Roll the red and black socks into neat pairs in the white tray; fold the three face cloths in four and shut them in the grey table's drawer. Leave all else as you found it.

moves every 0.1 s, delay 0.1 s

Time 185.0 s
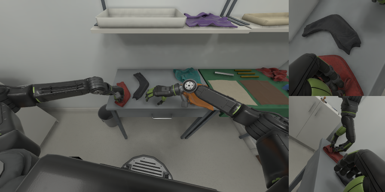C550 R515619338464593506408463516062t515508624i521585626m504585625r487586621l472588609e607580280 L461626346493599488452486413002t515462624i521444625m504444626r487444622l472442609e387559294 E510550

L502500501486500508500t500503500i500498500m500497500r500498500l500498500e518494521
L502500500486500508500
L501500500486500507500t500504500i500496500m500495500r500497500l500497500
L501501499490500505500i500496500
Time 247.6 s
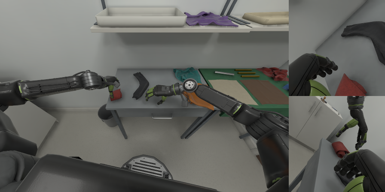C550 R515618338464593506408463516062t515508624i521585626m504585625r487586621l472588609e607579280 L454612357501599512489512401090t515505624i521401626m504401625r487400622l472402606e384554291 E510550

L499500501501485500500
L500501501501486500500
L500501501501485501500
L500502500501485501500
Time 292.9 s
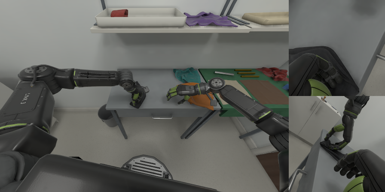C550 R547618339463593506408463516062t515508624i521585626m504585625r487586621l472588609e617578268 L488626340485595474454470416025t515472625i521432625m504433625r487433621l472431609e410557314 E510550

L498500487504500498500e492498496
L498499487504500498500t500504500i500494500m500496500r500496500l500496500
L498499487503500498500m500496500
L498500487503500498500t500503500m500496500r500497500l500497500
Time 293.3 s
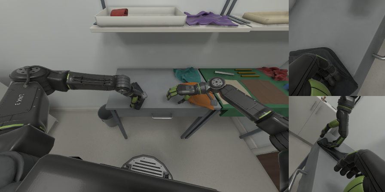C550 R547618340463593506408463516062t515508624i521585626m504585625r487586621l472588609e618578268 L487625336489597480453477415034t515476625i521426625m504429625r487429621l472427609e406556312 E510550

L498501489506500497500m500498500
L498502491508500496500i501500500m500501500
L498502493511500494500m500501500
L498503495513500493500i501501500m500501500
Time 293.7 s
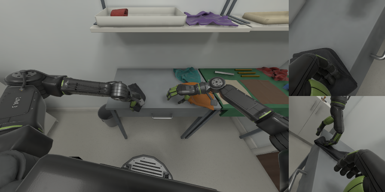C550 R547618340463593506408463516062t515508624i521585626m504585625r487586621l472588609e618578268 L487626332495600492452490413036t515478625i521425625m504428625r487428621l472426609e402559309 E510550

L498503496514500492500i500502501
L498503497514500492500
L498503497514500492500i500502500m500501500
L498503497514500492500t500501500i500501500m500499500r500499500l500499500
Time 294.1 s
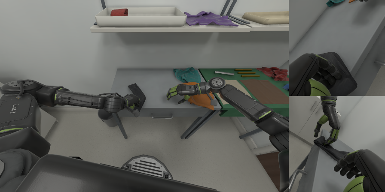C550 R547618340463593506408463516062t515508624i521585626m504585625r487586621l472588609e618578268 L487628332507599513452514413035t515478625i521427626m504428625r487427621l472426609e396565303 E510550

L498504497514500493500m500499500e491515487
L498504497514500493500t500502500i499499500m500498500r500498500l500498500e493514488
L499504497515500492500i499499500
L499505497515500492500t500503500i499497500m500498500r500498500l500498500
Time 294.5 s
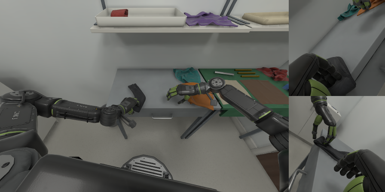C550 R547618340463593506408463516062t515508624i521585626m504585625r487586621l472588609e618578268 L487630331519591536456541420038t515480625i521426626m504427625r487425621l472424610e392573297 E510550

L498504498514500492500m500498500
L499504499514500493500t500503500i500497499m500497500r500498500l500498500
L500505499515500493500i500497499
L500505499514500493500
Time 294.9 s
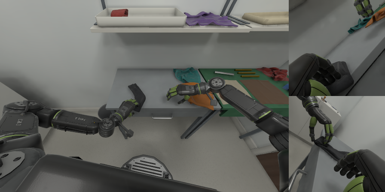C550 R547618340463593506408463516062t515508624i521585626m504585625r487586621l472588609e618578269 L487631332528581552461559429044t514482624i521423625m504424625r487424621l472422610e391580291 E510550

L500502499509500495500i501499500
hold
Li500501501
hold
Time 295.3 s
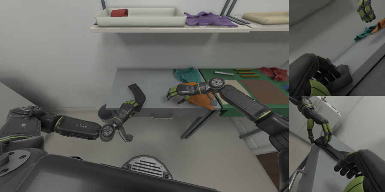C550 R547618340463593506408463516062t515508624i521585626m504585625r487586621l472588609e618578269 L487632332531575558464566434045t514483624i521423626m504423625r487423621l472422610e391583290 E510550

Li500501500
Lt501498500i500503500m500502500r500502500l500501500
L500500500502501499500t501496500m500501500r500506500l500505500
L501500500506501497500t501498500i500501500m500501500r500502500l500501500
L501501500508500496500t500497500i500502500m500501500r500505500l500505500
L501501501509500495500t500499500r500501500l500500499e505508500
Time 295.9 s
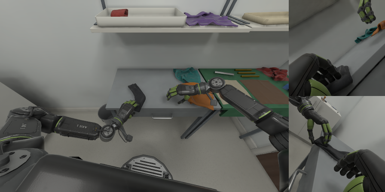C550 R547618340463593506408463516062t515508624i521585626m504585625r487586621l472588609e618578269 L487632332534571562465570438040t515480625i521425626m504425625r487427621l472424610e392585289 E510550

L500500502509500495500t500496500i500505500m500505500r500503500l500504500
L501499501508500495500t500495500i500505500r500504500l500504500
L501499501506500497500t500495500i500505500m500505500
L501498501t500499500i500501500m500501500r500505500l500504500
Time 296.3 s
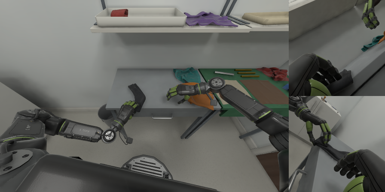C550 R547618340463593506408463516062t515508624i521585626m504585625r487586621l472588609e618578269 L488632333538561570471579447032t515476625i521430626m504429625r487431622l472429609e393588289 E510550

L500497501499500500500t500495499i500503499m500502500r500504500l500504500
L500496500497500501500t500495500i500506500m500505500r500504500l500504500
L501495500496500502500i500505500
L501495501495500503500t500497500i500504500m500505500r500504500l501504500
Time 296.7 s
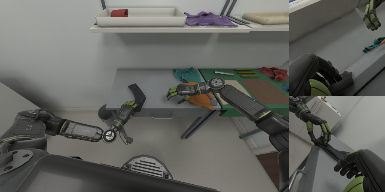C550 R547618340463593506408463516062t515508624i521585626m504585625r487586621l472588609e618578269 L488631334538562569470578446023t515471624i521434625m504433625r487436622l472434609e393587289 E510550

L500496501494499504500t500496500i500505500m500505500
L500496501494499503500t500499500i500501500m500501500r500504500l500504500
L501496501495500503500t500494498i500503499m500501499r500504500l500504500
L501496501495500503500t500490497i500506498m500502499r500504500l500504500
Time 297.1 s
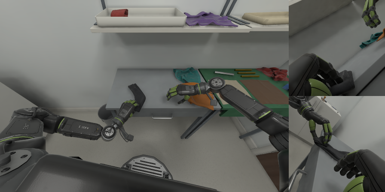C550 R547618340463593506408463516062t515508624i521585626m504585625r487586621l472588609e618578269 L488630335534569563467572439016t515468624i521438625m504437625r487440622l472438609e392584290 E510550

L501496500496500502500t501489497i500507498m500503499
Lt500495499i500503500m500502500
Lt500499500
Lt499499500r500501500
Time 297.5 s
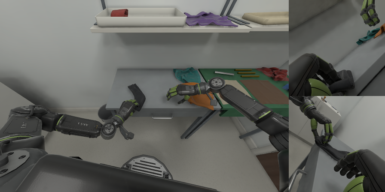C550 R547618340463593506408463516062t515508624i521585626m504585625r487586621l472588609e618578269 L488629335533573560465568436008t516463623i521441625m504439625r487443622l473441609e392583291 E510550

Lt499498499l500501500
Lt499497499i500502499m500501500r500502500
hold
Ll500501500
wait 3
L500497501495500503500
L501495502489500506500
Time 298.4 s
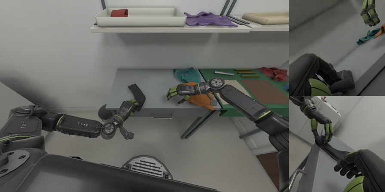C550 R547618340463593506408463516062t515508624i521585626m504585625r487586621l472588609e618578269 L488629335531575558464566434007t516463623i521442625m504440625r487445622l472443609e392582291 E510550

L501494502487500507500e501482512
L501494501487500507500
L501494501487500508500
L501494500486500508500t500496499i500502500
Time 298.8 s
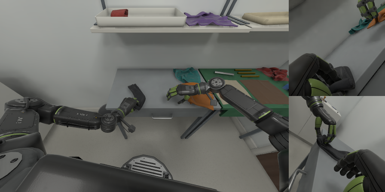C550 R547618340463593506408463516062t515508624i521585626m504585625r487586621l472588609e617578268 L488628335522588542458547423006t515462623i521442624m504440625r487445622l472443609e393575296 E510550

L501494501486500507500t500498500
L502495501486500507500t500499500i500501500
L502495501487500507500
L501494501487500507500i500502500r500501500l500501500
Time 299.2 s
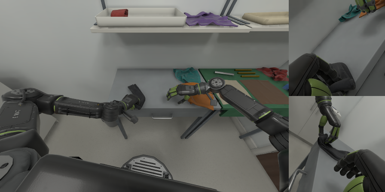C550 R547618340463593506408463516062t515508624i521585626m504585625r487586621l472588609e618578268 L489626335512597523454526415007t515462623i521442625m504440625r487445622l472443609e396568302 E510550

L501494502486499507500e512480515
L502494503486499507500m500501500
L503494503486498508500t500498500
L503493503487498507500
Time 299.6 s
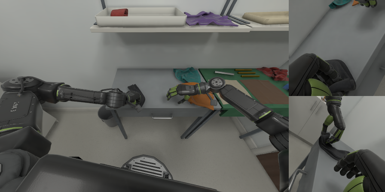C550 R547618340463593506408463516062t515508624i521585626m504585625r487586621l472588609e618578268 L489624336501600503453503412006t515463623i521442625m504441625r487445622l472444609e401560308 E510550

L503494503487498507500
L503495504486497507500t500497499i499502499m500501500r500501500l500501500
L503495504486497507500
L502496504487497506500
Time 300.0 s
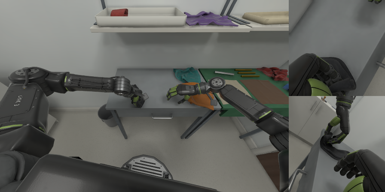C550 R547618340463593506408463516062t515508624i521585626m504585625r487586621l472588609e618578268 L490622337491598482458480412006t515462624i521442625m504441625r487446622l472444609e408555313 E510550

L502497504487497506500m500501500
L502498504486496506500
L502499504486496506500e518495509
L502499505487495505500e520495509
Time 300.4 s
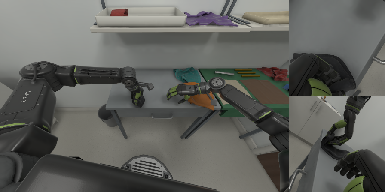C550 R547618339463593506408463516062t515508624i521585626m504585625r487586621l472588609e618578268 L491621339483590459466456417006t515462624i521442625m504442625r487446622l472445609e415554317 E510550

L502499505487494505500e519498508
L502500505487494505500
L502500505487494504500
L501500505487494504500
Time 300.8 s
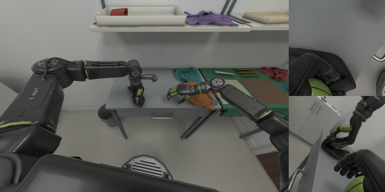C550 R547617339463593506408463516062t515508624i521585626m504585625r487586621l472588609e618578268 L492620340482580443476441423006t515462624i521442625m504442625r487446622l472445609e423553320 E510550

L501500506487493504500
L501501506488493503500
L501502507491496502500
L502502508493498502500
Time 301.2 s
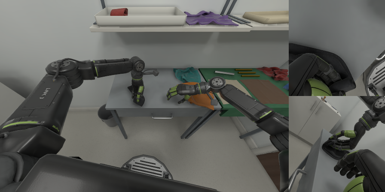C550 R547617339463593506408463516062t515508624i521585626m504585625r487586621l472588609e618578268 L492621343484567428485426434006t515462624i521442625m504442625r487446622l472445609e431556322 E510550

L502504508496499501500
L501506507498500501500
hold
L499500500500500500500
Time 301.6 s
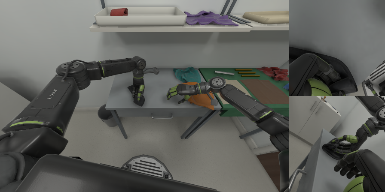C550 R547617339463593506408463516062t515508624i521585626m504585625r487586621l472588609e618578268 L493622345484564425487423437005t515462624i521442625m504442625r487446622l472445609e435558322 E510550

hold
hold
hold
L499501501500497500500
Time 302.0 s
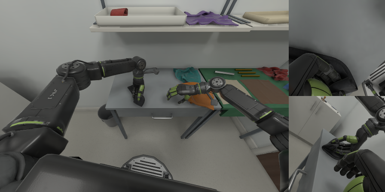C550 R547617339463593506408463516062t515508624i521585626m504585625r487586621l472588609e618578268 L493622346484564425487424437005t515462624i521442625m504442625r487446622l472445609e435558322 E510550

L499502503500495500500
L499502503500494500500
L499502503500495500500
L499501502500497500500
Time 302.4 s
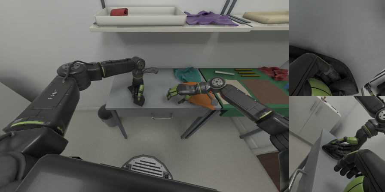C550 R547617339463593506408463516062t515508624i521585626m504585625r487586621l472588609e618578268 L493624347490564424492423436005t515462624i521442625m504442625r487446622l472445609e435558322 E510550

hold
hold
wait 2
L499499500505500499500
L500499502509500498500t500499500i500501500r500499500l500498500
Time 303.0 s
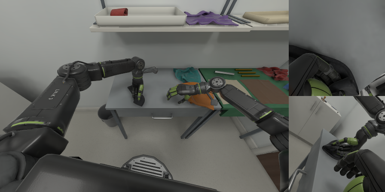C550 R547617339463593506408463516062t515508624i521585626m504585625r487586621l472588609e618578268 L493624347490565424492424436005t515462624i521442625m504442625r487446622l472445609e434558322 E510550

L499498502512500498500t500502500i500499500m500499500r500495500l500495500
L499498501514500499500t500505501i500497500m500497500r500492500l500494500
L499497500515500499500t500505501i500497500l500493500e486490497
L500497500515500498500t500505500i500496500m500497500r500495500l500494500
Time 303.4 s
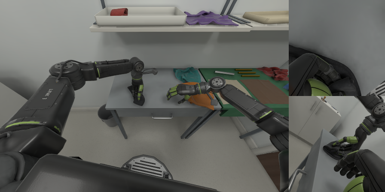C550 R547617339463593506408463516062t515508624i521585626m504585625r487586621l472588609e618578268 L493624349492578438491437423010t515466624i521440625m504440625r487441622l472440609e428556321 E510550

L500497500515500498500t500503500
L499499499514499498500t500502500m500498500r500498500l500497500
L499498499514500498500l500499500
L500498499514500498500t500502500i500498500m500497500r500497500l500498500
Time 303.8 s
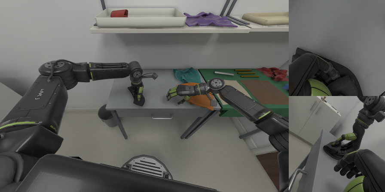C550 R547619339463593506408463516062t515508624i521585626m504585625r487586621l472588609e617578268 L493625350495591459489459410018t515470624i521437625m504437625r487437622l472434609e422555319 E510550

L500498499515500498500
L499498499515500498500t500503500i500497500m500497500r500497500l500497500e491496497
L499499499514500498500
L500499499513500499500
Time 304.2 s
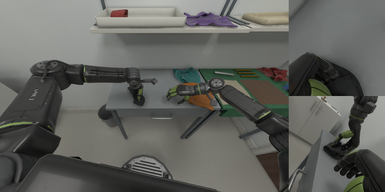C550 R547618339463593506408463516062t515508624i521585626m504585625r487586621l472588609e618578268 L493624351497597478488477403022t515472624i521435625m504434625r487434622l472432609e418553318 E510550

L500498500509500499500
hold
hold
hold
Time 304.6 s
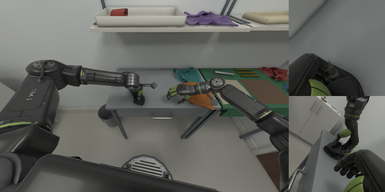C550 R547618339463593506408463516062t515508624i521585626m504585625r487586621l472588609e618578268 L494624351498599488488488401024t515473624i521434625m504434625r487433622l472431609e417553318 E510550

L504499499501505500500t500503500i500497500m500497500r500497500l500497500
L508499500503510500500t500505500i500495500m500495500r500495500l500495500
L508498499505511499500
L506498498507510498500
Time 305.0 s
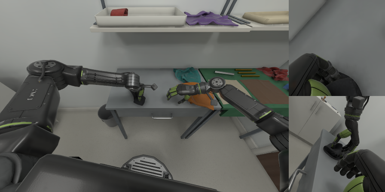C550 R547618339463593506408463516062t515508624i521585626m504585625r487586621l472588609e618578268 L496624352498600492477492403032t515477624i521430625m504429625r487429622l472427609e417553318 E510550

L501497498511507497500
L498496497514503496500
L496496496515500495500
L496496496516499495500t500501500i500499500e492509495
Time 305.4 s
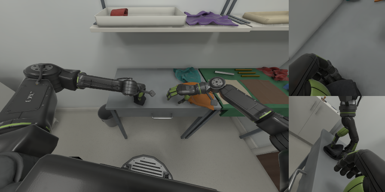C550 R547618339463593506408463516062t515508624i521585626m504585625r487586621l472588609e618578268 L496623352503599511471512405034t515477624i521429625m504429625r487428622l472426609e413557316 E510550

L496497496516500495500
L497496496515500496500t500498500r500504500l500504500
L496498496511500497500t501494499i500503500m500501500r500505500l500505500
L497498496509500497500t501489498i500505499m500502499
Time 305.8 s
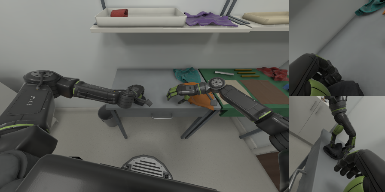C550 R547618340463593506408463516062t515508624i521585626m504585625r487586621l472588609e618578268 L495622351509594532473533410033t515476624i521428625m504429625r487431622l472429609e410562313 E510550

L497499496508500498500t501489498i500506499m500503500
L497499495507500498500t501491498i500505499r500502500l500502500
L497499495507500498500m500503500r500502500l500502500
L497500495508500498500t500496500i500503500r500503500l500503500
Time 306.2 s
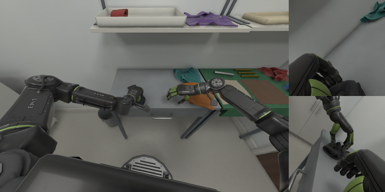C550 R547618340463593506408463516062t515508624i521585626m504585625r487586621l472588609e617578268 L494621350512590542474544414016t516465622i521435624m504432625r487434622l472432609e408565312 E510550

L497500495508500498500t500497500m500503500
L497500496505500498500i500503500r500503500l500503500
L498500498497500500500t500497500i500503500m500503500r500503500l500503500e500494501
L499499501489500503500t500497499m500503499r500503500
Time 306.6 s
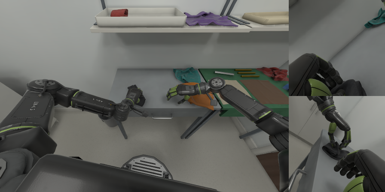C550 R547618340463593506408463516062t515508624i521585626m504585625r487586621l472588609e618578268 L493622349514587546475548416010t516462622i521438624m504435625r487437622l472436609e407567311 E510550

L500499502485500505500i500503499r500503500l501503500
L500499502485500505500t500497499m500503499
L500499502485500504500m500502500
L500499501485500504500i500501500l500501500
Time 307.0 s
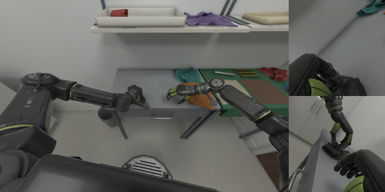C550 R547618340463593506408463516062t515508624i521585626m504585625r487586621l472588609e617578268 L493623349507596526472527408004t516458621i521441623m504438624r487440622l473438609e408560312 E510550

L500499502484500505500r500501500
L501500502484500505500i500501500l500501500e510483507
L501499502485500505500m500501500
L500500501485500504500t500499500i500501500r500501500l500501500
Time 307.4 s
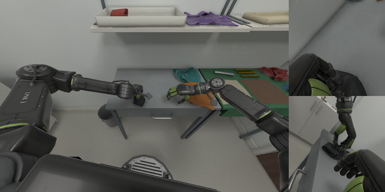C550 R547617339463593506408463516062t515508624i521585626m504585625r487586621l472588609e618578268 L493622349500600503471503404003t516458621i521441624m504439624r487441622l473439609e412553315 E510550

L500499502485500504500
L500500502484500505500i500502500
L500500502484500505500i500501500m500501500r500501500l500501500
L500501501485500504500t499500500
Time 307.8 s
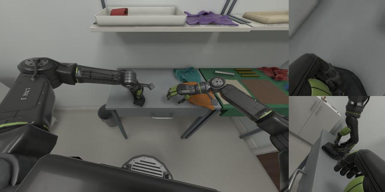C550 R547617340463593506408463516062t515508624i521585626m504585625r487586621l472588609e618578268 L493622350493598480472478407003t516458621i521442624m504439624r487442622l473440609e416550317 E510550

Re498500501 L499501500485500504500t499503501i500499500m500500501r500499500l500499500e515496506
L499501500485500505500t499509502i500495501m500497501r500495500l500494500
L500500501487500504500t499512503i500493502m500495501r500492500l500493500
L500501499489500503500t500513502i500492501m500493500r500491500l500492500
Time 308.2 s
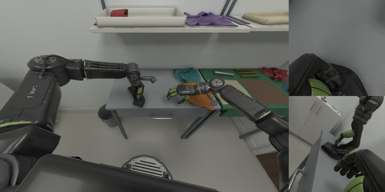C550 R547618339463593506408463516062t515508624i521585626m504585625r487586621l472588609e617579268 L493624349487590459474457414013t515466623i521438625m504437625r487438622l472436609e422550320 E510550

L499499496496500501500l500494500
L498499493503500499500t500506500i500496500m500495500r500495500l500495500
L497499490507500498500i500497500m500495500l500496500
L498499487508501498500t500504500i500495500m500493500r500496500l500496500
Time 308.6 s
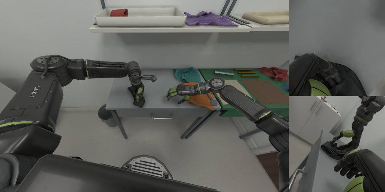C550 R547618339463593506408463516062t515508624i521585626m504585625r487586621l472588609e617578268 L492624347487591460473458413028t515475624i521432625m504431625r487431622l472429609e421550319 E510550

L499499486507501498500
L500500487506501498500t500504500i500496500m500494500r500496500l500496500
L499500487506501498500t500503500
L499500487506501498500t500504500i500497500m500495501r500496500l500496500e493497497
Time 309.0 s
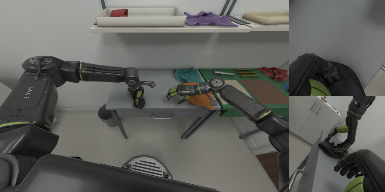C550 R547618339463593506408463516062t515508624i521585626m504585625r487586621l472588609e617578268 L492624342490595469471468410038t515479624i521427625m504424625r487426622l472425609e417550317 E510550

L499500487506500498500i500497500
L500499487506500498500t500504500i500496500m500496501r501497500l500497500
L500500486505501498500i501496500
L499501487506501498500i500498500m501499500r500499500
